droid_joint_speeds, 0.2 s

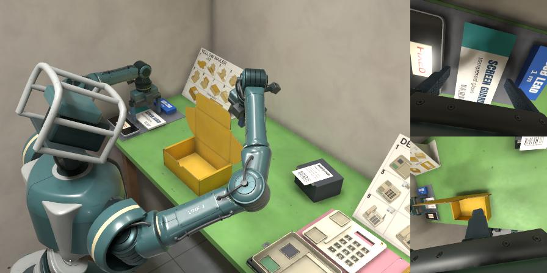R joints 117 32 -80 75 -68 93 -130, 525 -115 1115, 22 37 -90, 4 -93 -37, 0. L joints 106 53 -113 56 104 -86 87, 546 482 854, 1 -1 -100, 100 -5 1, 110. Torso joints 255. Base. Camera -251 -874 1816, 52 63 -57, 77 -64 0

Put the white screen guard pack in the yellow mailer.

[0.00, 0.00, 0.00, 0.00, 0.00, 0.00, 0.00, 1.00, -0.09, -0.02, 0.02, -0.06, 0.01, 0.05, -0.04, 0.00, 0.000, 0.000, 0.000, 0.00]
